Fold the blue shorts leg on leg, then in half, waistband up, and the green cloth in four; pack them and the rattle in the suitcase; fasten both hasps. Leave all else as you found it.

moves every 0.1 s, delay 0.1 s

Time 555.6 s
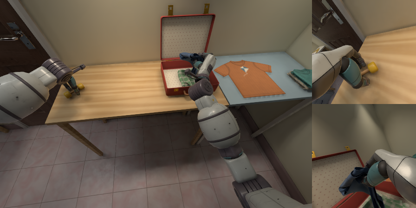C555 R558610408478534592578449537001t519544654i529564655m507565656e594647251 L377644377498600501577502437045t521475653i529409655m506409654e351585251 E494554

hold
hold
R500499500500500501500
hold
R500500500
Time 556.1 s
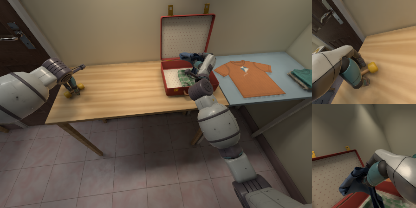C555 R558610408478534592578450537001t519544654i529564655m507565656e593647251 L377644377498600501577502436045t521475653i529409655m506409654e351585251 E494554

hold
hold
hold
R506501501 Lt500498500i500502500m500501500
R511502502e509496499 Lt500494500i500505500m500504500
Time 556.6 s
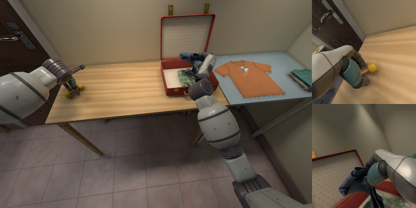C555 R558610408478534592578450537001t519544654i529564655m507565656e594647251 L377644377498600501577502436045t521475653i529409655m506409654e351585251 E494554

R513503502e511496499 Li500506500m500505500
R512504502 L500500500t500495500i500506500m500505500
R511506502 Lt500496500i500506500m500505500
R510505502 Lt500497500i500506500m500505500
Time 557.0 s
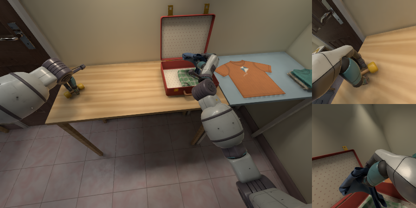C555 R563612409478534592578450537001t519544654i529564655m507565656e597646250 L377644377498600501577502436033t522469653i529416655m506414654e351585251 E494554

R509506502 Lt500496500i500506500m500505500
R508507501 Lt500496500i500506500m500505500
R507508501 Lt500496500i500506500m500505500
R505509501 Lt500496500i500506500m500505500
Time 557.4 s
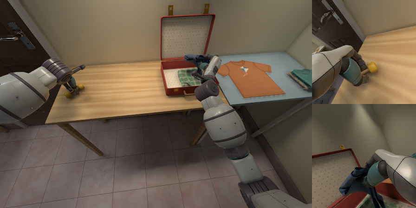C555 R567615410478534591578450537001t519544654i529564655m507565656e598646248 L377644377498600501577502436021t522464653i529424655m506421654e351585251 E494554

R505511502e501500497 Lt500496500i500506500m500505500
R505513502e501500497 Lt499496500i500506500m500505500
R504512501 Lt499495500i500507500m500505500
R502510500 Lt499500500i500502499m500505500
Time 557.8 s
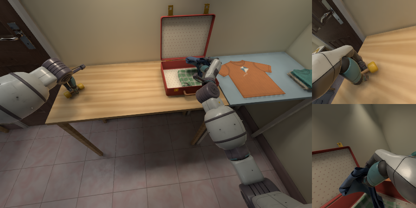C555 R569620411478534592578450537001t519544654i529564655m507565656e598647247 L377644377498600501577502437011t521460654i529430656m506427655e351585251 E494554

R500508500 Lt500501500m500505500
R497506499500500499500 Lt501491498i500508498m500501499
R493504498 Lt503476493i500516495m500503497
R490503497499499499500 Lt504465486i499523490m500507495
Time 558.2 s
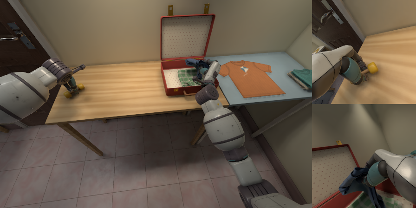C555 R569623411478534591577449537001t519544654i529564655m507565656e597648246 L377644377498600501577502437007t521459653i530433655m506430654e352585251 E494554

R487503497499499499500 Lt504469486i499521489m501509495
R486503497e497502499 Lt503479491i497516492m500505498
R487503496499499498500e498501499 Lt503489496i497511496m500500501
R489502497e499500499 Lt504494499i501509497m500498502
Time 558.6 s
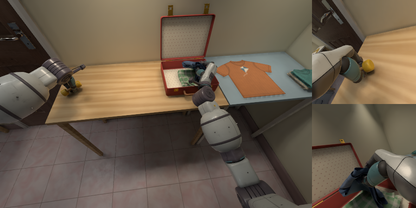C555 R563624409478535591576448539001t519544654i529564655m507565656e595648246 L377644377498600501577502437000t518447650i527437654m506436651e352585251 E494554

R490502497499499498500e501500500 Lt505493498i502511496m500499501
R491503498498498497500e504499501 Lm500501500
R492503498497498497500 Lt503491497i499511496m500501500
R493502498497498497500
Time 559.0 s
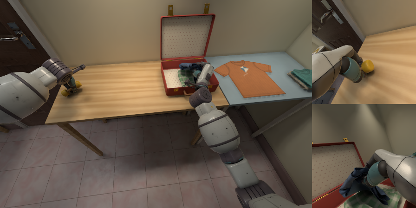C555 R559626408477538590573446542001t519544654i529564655m507565656e596648246 L377644377498600501577502436000t519448651i530438654m506435652e351585251 E494554

R492503498497498497500
R492502498497498497500 Lm500501500
R492502498497498497500
R493502498498498498500 Lt504490497
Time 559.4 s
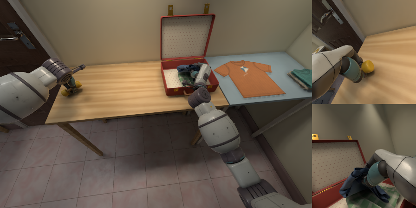C555 R556627407477543587570445546001t519544654i529564655m507565656e598647247 L377644377498600501577502437000t519449651i530439654m506436652e351585251 E494554

R494502498498498498500 Lt503489497i499511496
R494502498497498497500 Lt503488496m500501499
R494502498497498497500 Lt503487496i498513495m500502499
R494502498497498497500 Lt503486495i498514494m500503499
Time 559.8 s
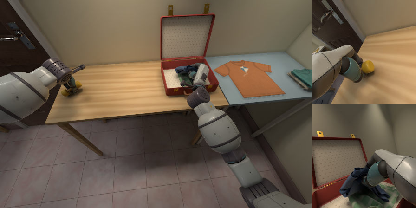C555 R553628406476547585566443550001t519544654i529564655m507565656e600646247 L377644377498600501577502437000t519449651i531438655m506436652e351585251 E494554

R495502498497498497500
R495501499498498497500e509495504 Lt504484494i500515494
hold
Lt504483494m501503499
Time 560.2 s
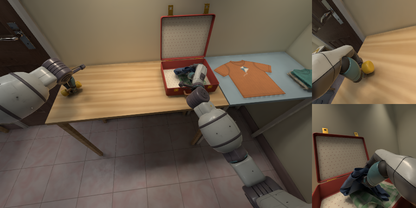C555 R551629405476551583562442553001t519544654i529564655m507565656e603644249 L377644377498600501577502437000t519449651i532439654m506437652e351585251 E494554

R500500500499500500500 Lt504481493i496515493
Lt504480492i496515493m500504498
Li498517492m500504498
Lt506480492
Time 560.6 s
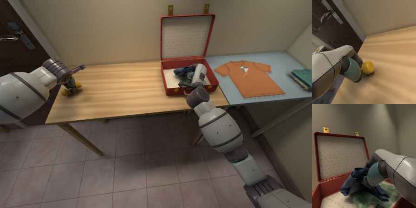C555 R551629405477552582562443554001t519544654i529564655m507565656e603644249 L377644377498600501577502437000t518448651i531440654m506437652e351585251 E494554

Lt505479492i498517492
R499500499 Lt507478491i502520491m500505497
R497501499499499498500
R495502499497498496500 Lt505478491
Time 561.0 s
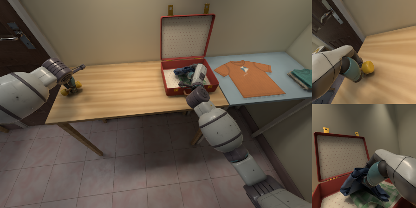C555 R551629405477552582562443554001t519544654i529564655m507565656e603644249 L377644377498600501577502436000t518447651i530439654m506437652e351585251 E494554

R494503500496498496500 Li499520491
R493504499496498495500 Lt506477490i500521490m501506497
R492504499495497494500 Lt506476490
R491503499495497494500 Lt506475489i498521490
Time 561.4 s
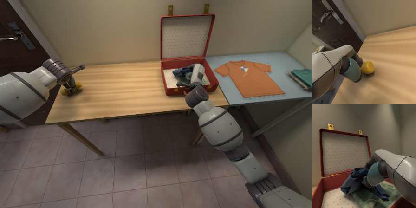C555 R548631405478558579556441559001t519544654i529564655m507565656e606642252 L377644377498600501577502437000t517447651i530440654m505437652e351585251 E494554

R492504499495496494500 Li499522490
R492505498494496493500 Lt507474489m501507497
R492504499493496493500 Lt506474488i498523489
R491504499492496493500e513488515 Lt507473488
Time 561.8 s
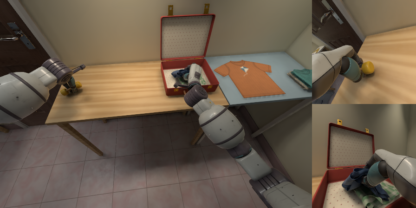C555 R544633404481566573547441566001t519544654i529564655m507565656e610639256 L377644377498600501577502437000t517447651i530439654m506437652e351585251 E494554

R491505498492495493500e514487515
R492505498492495494500e512487514 Lm501507496
R493504498491495494500
R493504498491495494500
